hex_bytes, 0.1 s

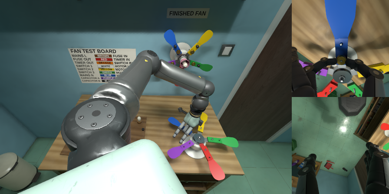R 538 330 -120, 0 100 0, -44 0 90, 126, tips 0 -75 145, 23 74 147, 0 74 147, -23 74 147. L 251 668 432, -4 100 -4, 76 6 64, 18, tips 0 21 129, 23 -103 128, 0 -15 130, -23 -103 128. Base. Head 64 42. Camera 782, 0 67 74, 100 0 0

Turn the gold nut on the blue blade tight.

80080080080080080000080080080080080080080080080080080080080A804800802830AB6F9E800800800800800800800800800800800800800800800800800
